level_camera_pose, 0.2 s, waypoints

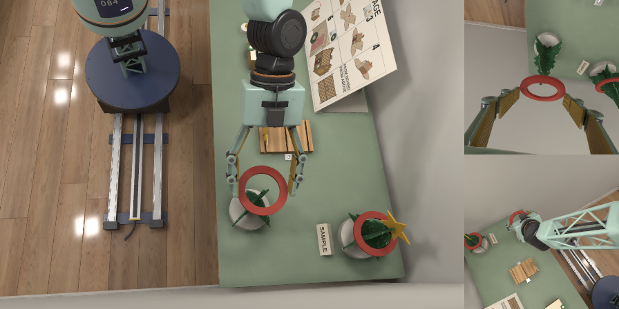R 137 770 201, 3 71 -71, 100 0 4, 118. Base. Camera 1042, 8 94 34, 100 -8 0
R534693300503571429600500504118 B500500500

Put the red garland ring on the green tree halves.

R534694300502570428600500503110
